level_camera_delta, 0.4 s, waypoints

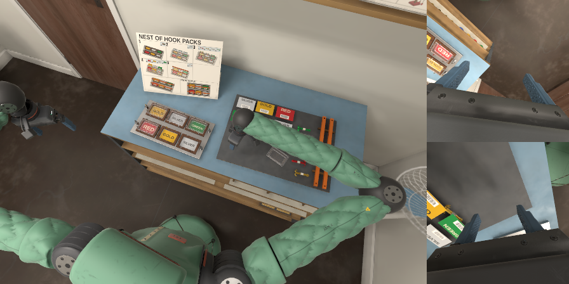R 124 898 371, 0 100 1, -55 0 -83, 74. L -570 709 332, 0 100 0, -98 0 -17, 110. Base. Camera 1000, 2 93 37, 100 -2 0

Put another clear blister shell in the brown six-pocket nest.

R645503466500507500500 L500500500 B500500500
